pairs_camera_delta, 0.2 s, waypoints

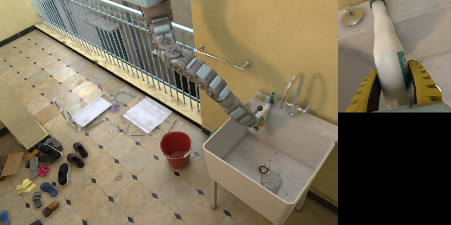R 542 57 1656, 56 15 81, 70 43 -56, 54. Base. Camera 2145, -15 -69 -71

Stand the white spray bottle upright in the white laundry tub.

position x=+4 y=+12 z=+14 rotation rx=+0.0 ry=+0.0 rz=+0.0 grip=-9 | base forward=+0 left=+0 turn_left=+0.0
